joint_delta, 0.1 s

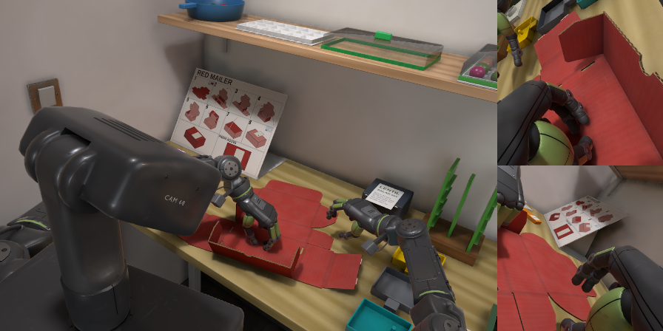R joints 67 37 -63 55 132 -45 -72, 676 -173 65, 33 47 -82, 46 68 57, 42, tips 16 19 124, 24 76 125, 6 76 125, -10 40 66, -21 39 60. L joints 85 18 -92 60 115 -58 -51, 569 8 16, 0 1 -100, -10 100 1, 13, tips 16 -38 120, 23 -69 123, 6 -65 122, -10 -40 64, -21 -39 57. Torso joints 412. Base. Camera -199 -249 715, 81 31 -50, 39 -92 6

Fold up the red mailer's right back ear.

R501500499502499502502501t500500500i500500500m500500500r500500499l500500500 L492499487497488501501508t499517504i501496502m500492503r500500502l500500502
